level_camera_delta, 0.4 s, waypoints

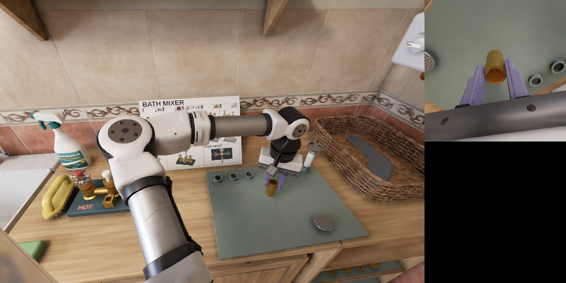R 191 461 385, 0 100 0, -94 0 35, 28. Base. Head 28 37. Camera 1474, 0 61 80, 100 0 0

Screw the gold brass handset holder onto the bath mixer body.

R347469529500479500472 B500500500
